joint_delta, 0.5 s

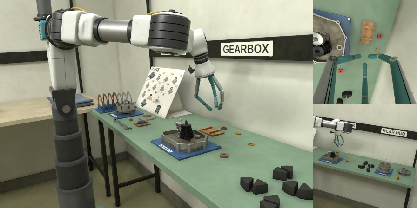R joints 80 63 -89 122 64 -79 82, 571 -292 144, 28 -4 -96, 90 -34 28, 26, tips 0 -20 198, 16 9 198, -17 10 198. Torso joints 395. Base. Camera -118 -1145 416, 43 88 -22, 89 -45 -6

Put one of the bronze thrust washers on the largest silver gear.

R447417449342355638398510t500496501i505503502m495502502 T501 B500500500
